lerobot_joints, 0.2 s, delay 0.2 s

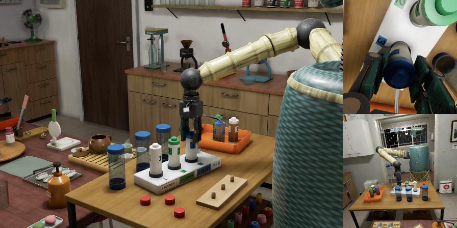R joints 115 35 57 104 107 69 -47, 733 -118 1034, 0 0 -100, 95 30 0, 41. Torso joints 711. Base. Camera -454 936 1616, 74 -60 -29, -63 -78 -1
{"j1.pos": 115.0, "j2.pos": 34.7, "j3.pos": 57.4, "j4.pos": 104.3, "j5.pos": 106.5, "j6.pos": 68.9, "j7.pos": -47.1, "grip.pos": 36, "t1.pos": 710.6, "forward.pos": 0.0, "left.pos": 0.0, "turn_left.pos": 0.0}

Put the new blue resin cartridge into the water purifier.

{"j1.pos": 114.4, "j2.pos": 34.6, "j3.pos": 57.2, "j4.pos": 104.3, "j5.pos": 106.5, "j6.pos": 68.5, "j7.pos": -47.1, "grip.pos": 1, "t1.pos": 709.5, "forward.pos": -0.1, "left.pos": 0.0, "turn_left.pos": 0.0}
